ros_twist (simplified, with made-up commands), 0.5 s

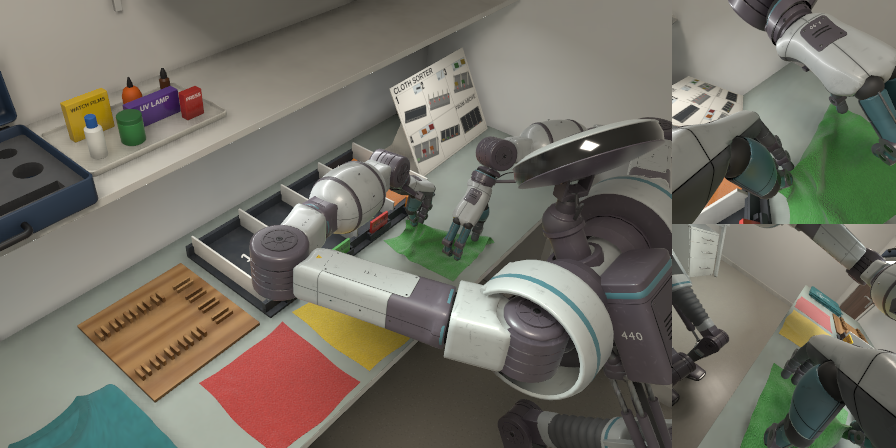R 458 -196 53, 0 1 -100, -3 100 1, 77, tips 22 8 153, 30 105 155, 6 106 155. L 611 -179 61, 0 -3 -100, -3 100 -3, 0, tips 22 -51 153, 31 -66 155, 6 -62 154. Base. Camera -143 965 1131, 53 -57 -63, -72 -69 2

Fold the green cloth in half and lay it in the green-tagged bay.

right_twist: {linear: {x: 0.000, y: 0.001, z: 0.000}, angular: {x: 0.00, y: 0.00, z: 0.00}}
right_gripper: {position: 0.073}
right_thumb: {thumb_x: -0.001, thumb_y: -0.001, thumb_z: 0.000}
right_index: {index_x: 0.000, index_y: -0.012, index_z: 0.000}
right_middle: {middle_x: 0.000, middle_y: -0.012, middle_z: 0.000}
left_twist: {linear: {x: 0.000, y: 0.000, z: 0.001}, angular: {x: 0.00, y: 0.00, z: 0.00}}
left_gripper: {position: 0.000}
left_thumb: {thumb_x: 0.000, thumb_y: 0.000, thumb_z: 0.000}
left_index: {index_x: 0.000, index_y: 0.000, index_z: 0.000}
left_middle: {middle_x: 0.000, middle_y: 0.000, middle_z: 0.000}
cmd_vel: {linear: {x: 0.000, y: 0.000}, angular: {z: 0.000}}
